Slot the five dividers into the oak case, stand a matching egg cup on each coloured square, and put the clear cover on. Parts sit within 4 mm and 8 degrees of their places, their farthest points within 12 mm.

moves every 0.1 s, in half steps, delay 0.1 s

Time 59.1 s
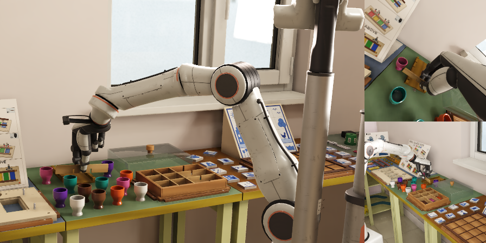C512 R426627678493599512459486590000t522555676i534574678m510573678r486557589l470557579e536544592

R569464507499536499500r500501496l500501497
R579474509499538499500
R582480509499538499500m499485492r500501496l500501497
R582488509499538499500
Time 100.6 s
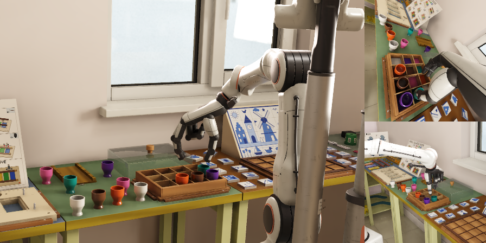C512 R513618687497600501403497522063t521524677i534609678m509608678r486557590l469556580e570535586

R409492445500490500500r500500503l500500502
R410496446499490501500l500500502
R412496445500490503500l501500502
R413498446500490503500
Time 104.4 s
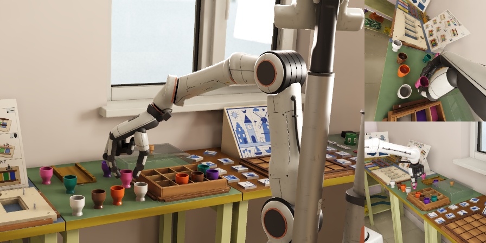C512 R463624658496600500400496504031t521538677i534589678m509591678r486557590l470556581e562535585

R586472546500514500500r500501496l500501497
R594484552499514499500r500501496l500501497
R595492554499512499500
R595498554500512497500r500501496l500501497
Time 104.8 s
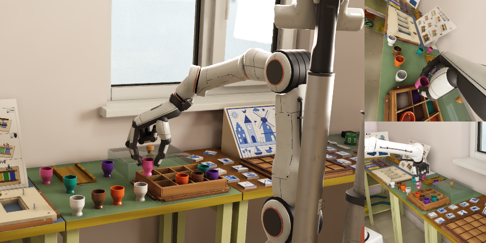C512 R480617668495600500401495513030t521538677i534589678m509590678r486558585l470558576e567534581

R594502552500512497500
R591504552500512497500
R583508546500512497500r499502498l500501498
R562512535500508497500
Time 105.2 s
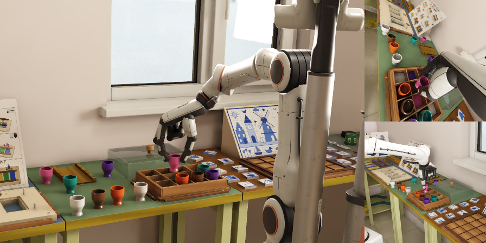C512 R500617679495600501403495522030t521538677i534589678m509590678r486558581l469559574e569534581

R543516523500506497500
R521512511
hold
hold
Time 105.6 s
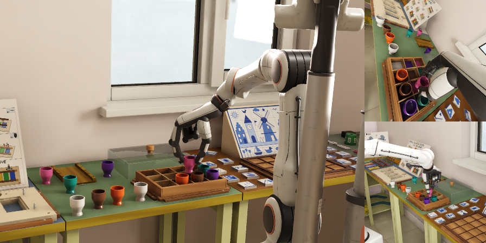C512 R510620685496600501404496527030t521538677i534589678m509590678r486560580l469560572e570534583

hold
R500508497
R500520497
R499528499
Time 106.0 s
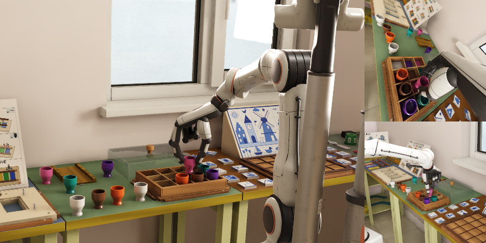C512 R510621685497600501404497527030t521538677i534589678m509590678r486560580l469560572e570534583

R500528500
R501524499
R501518499
R501510499
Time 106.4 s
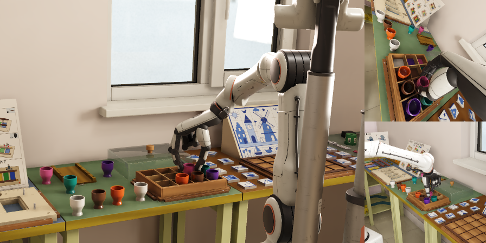C512 R510627685497600501404497527030t521538677i534589678m509590678r486560580l469560572e569535585

R500506500
hold
Rt503513497r500501499
hold
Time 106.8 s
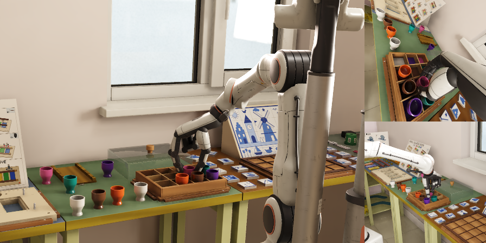C512 R510628685497600501404497527030t521538677i534589678m509590678r486560580l469560572e569535585

hold
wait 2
R501502499t501507499i499496499m500497499
Rt499500500i500499500m500499500
Rt500499500i500501500m500501500
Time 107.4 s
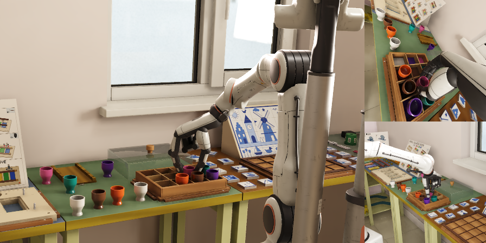C512 R510628685497600501404497527031t522538677i534589678m509590678r486561579l469560572e569535585

Rt500498500i500502500m500502500
R501498499t500498500i500502500m500502500
R501492499t500497500i500502500m500502500
R500474497t500491500i500511499m500509499r500500504l501498505
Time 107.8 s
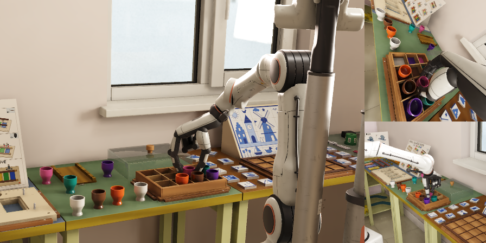C512 R510628685497600501404497527035t522536677i534592679m509593678r486561579l469560572e569535585

R496458496t500487500i500516500m500514500r500498505l500498504
R484454482t500490500m500513500r500497510l501497508
R469462466t500497500l500500505
R449472444i499502500r500500505l500501504
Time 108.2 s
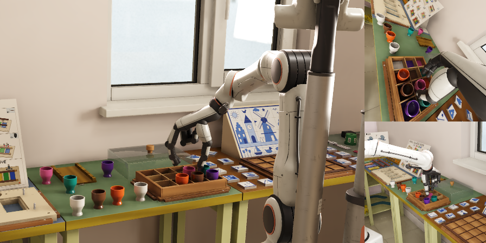C512 R509621683497600501404497527061t522524677i534606678m509606678r486558586l469557577e570534582

R435482429t500501500r500500503l500500502
R431488422r500500503l500500502
R430494420l501499502
R426500419r500499502
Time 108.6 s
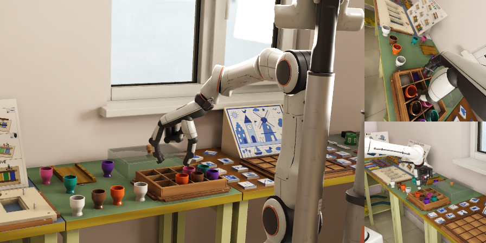C512 R496617669497600501404497527063t522524677i533608678m509609678r486558592l469557582e572533573

R429506422l501499501
R438514429l501499501
R446522438
R462530459l500499501
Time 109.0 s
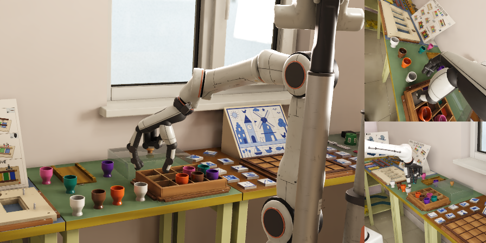C512 R481619653498600501404498527063t522524677i533608678m509609678r486557594l470556584e575533567

R481532479
R495522494
R501508499500500503500
hold
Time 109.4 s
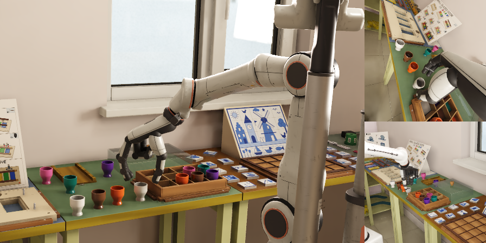C512 R475625647498600501404497527063t522524677i533608678m509609678r486557594l469555584e575533568

hold
R500510500t500503500i500496500m499497500
R500522500t500505500i500494500m499495500
R501526499i500494500m500495500
